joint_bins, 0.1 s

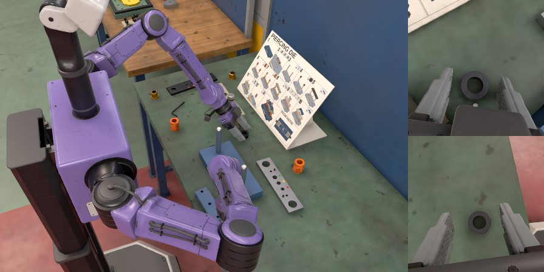R joints 94 48 63 123 -67 -126 30, 388 -265 63, 4 -56 -83, -100 -6 0, 60. L joints 111 30 26 95 -63 4 -5, 598 163 21, 49 -44 -75, -67 -74 0, 60. Torso joints 811. Base. Camera 91 -775 1077, 24 66 -71, 94 -34 -1

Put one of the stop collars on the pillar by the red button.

128 128 128 128 128 128 128 162 128 128 128 128 128 128 128 53 128 128 128 128
